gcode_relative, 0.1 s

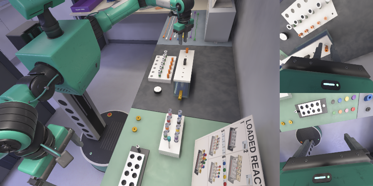R 381 -479 321, 0 0 -100, 0 -100 0, 110. L 605 338 213, 0 1 -100, 65 76 1, 26. Base. Camera 680 -546 748, -30 61 -74, 95 28 -15

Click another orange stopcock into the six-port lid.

T2 G91 G1 X-4.0 Y2.0 Z-3.0 A0.0 B0.0 C-7.2 S25.7
